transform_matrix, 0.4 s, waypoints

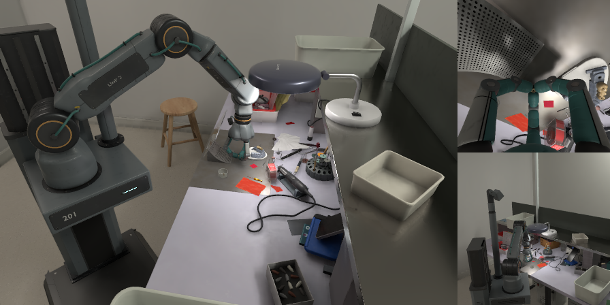R 201 537 12, 3 -10 -99, 67 74 -5, 5, tips 0 -11 132, 9 5 132, -10 5 132. Camera 903 -74 664, -65 52 -56, 62 78 0
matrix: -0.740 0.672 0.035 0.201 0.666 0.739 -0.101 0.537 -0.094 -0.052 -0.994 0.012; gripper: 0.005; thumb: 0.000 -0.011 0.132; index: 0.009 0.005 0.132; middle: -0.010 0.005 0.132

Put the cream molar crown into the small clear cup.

matrix: -0.557 0.823 0.112 0.222 0.821 0.566 -0.075 0.527 -0.125 0.050 -0.991 0.024; gripper: 0.000; thumb: 0.000 -0.008 0.131; index: 0.005 0.003 0.130; middle: -0.006 0.004 0.130
